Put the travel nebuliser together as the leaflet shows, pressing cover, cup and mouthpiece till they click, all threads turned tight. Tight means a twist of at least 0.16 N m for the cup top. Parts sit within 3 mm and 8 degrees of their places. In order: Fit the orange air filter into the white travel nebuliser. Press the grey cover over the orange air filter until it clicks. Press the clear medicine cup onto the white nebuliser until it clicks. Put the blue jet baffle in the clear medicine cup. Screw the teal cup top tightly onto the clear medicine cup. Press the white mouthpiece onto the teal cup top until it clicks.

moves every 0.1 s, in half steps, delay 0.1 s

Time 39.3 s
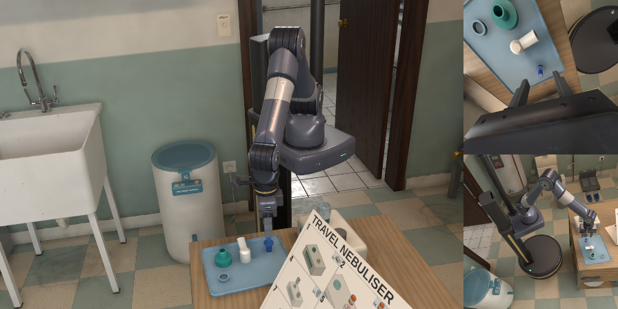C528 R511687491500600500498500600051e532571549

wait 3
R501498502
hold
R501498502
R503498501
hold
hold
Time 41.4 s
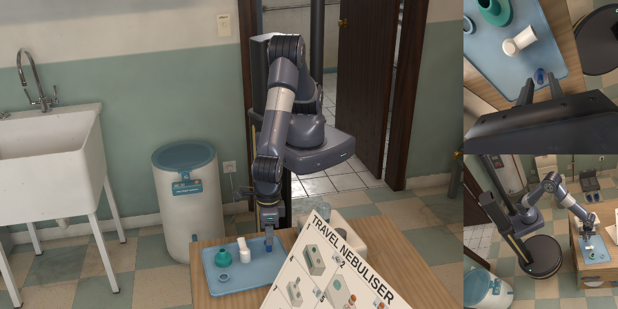C528 R511696491499600500498500600031e532576545

R500500500500500500479
hold
hold
hold
hold
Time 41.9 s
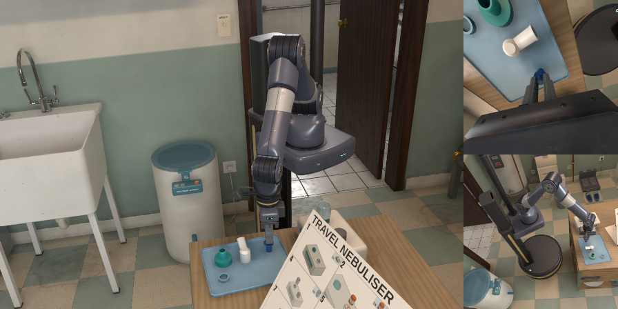C528 R511696491499600500498500600012e532576545

hold
R501492502500500500497
R501484502
R501472502
R501462502
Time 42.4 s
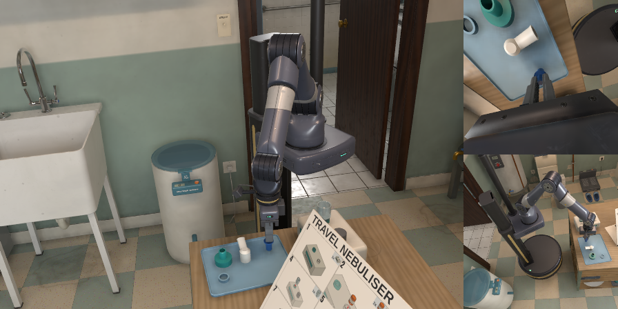C528 R511694491499600500498500600011e532575546

R508446503500494500500
R519428505500488500500
R539418510500486500500
R558420515500482500500
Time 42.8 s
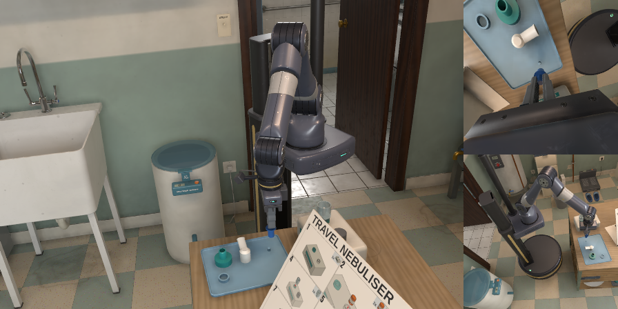C528 R514681492499600500493500600011e535569551

R577428518500480500500
R587438523500478500500
R593448522501478497500
R595456521501480497500
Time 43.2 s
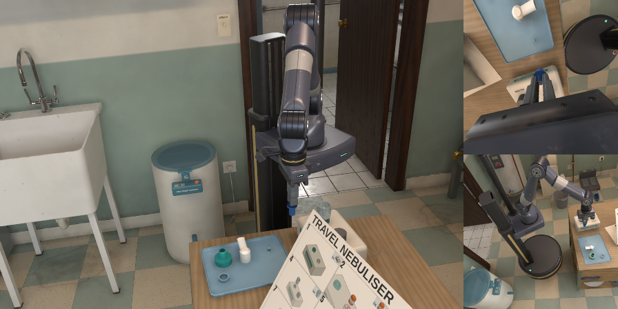C528 R531666496499600500477500597011e544559561

R589466522500482500500
R577478518500486500500
R555492512502490499500
R526508506
